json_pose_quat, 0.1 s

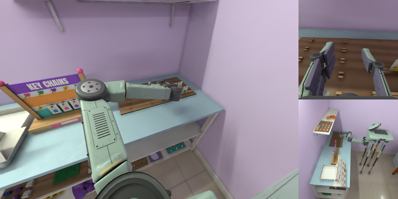R 793 -280 157, 94 4 -34, 4 -100 0, 53. Base. Head -21 42. Camera 235 -30 551, 70 -27 -66, -35 -94 0
{"arm": {"position": [0.793, -0.280, 0.157], "rotation": [0.012, -0.818, -0.018, -0.575], "gripper": 0.053}, "base": [0.000, 0.000, 0.000], "head": [-0.362, 0.725]}

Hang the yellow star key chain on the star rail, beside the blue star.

{"arm": {"position": [0.796, -0.343, 0.159], "rotation": [0.006, -0.820, -0.009, -0.573]}, "head": [-0.360, 0.725]}
